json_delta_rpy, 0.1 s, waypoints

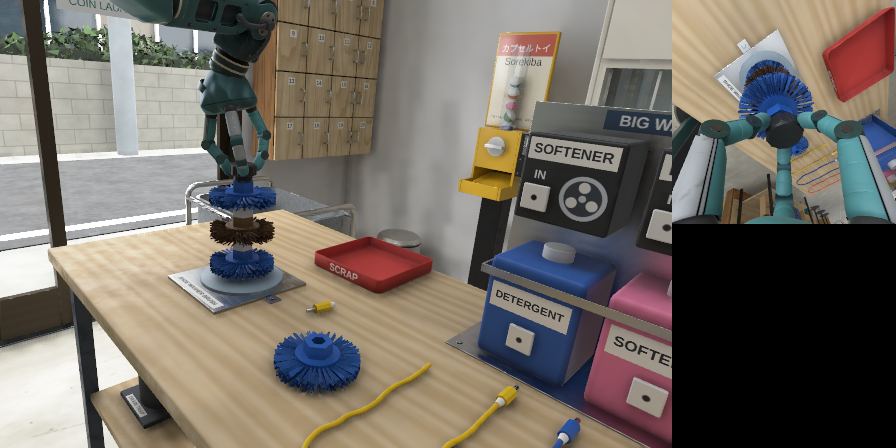R 597 176 217, 12 -21 -97, 47 -85 24, 39, tips 0 -26 152, 23 13 152, -26 15 152. Base. Camera 182 -497 366, 66 69 -30, 73 -68 7

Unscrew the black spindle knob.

{"arm": {"position": {"x": 1.4, "y": -1.4, "z": 0.7}, "rotation": {"roll": -0.1, "pitch": 0.5, "yaw": 29.0}, "grip": 0.16, "thumb": {"thumb_x": 0.0, "thumb_y": 20.6, "thumb_z": -9.3}, "index": {"index_x": -27.8, "index_y": -15.3, "index_z": -15.6}, "middle": {"middle_x": 28.0, "middle_y": -16.4, "middle_z": -14.9}}, "base": {"forward": 0.1, "left": 0.0, "turn_left": 0.0}}
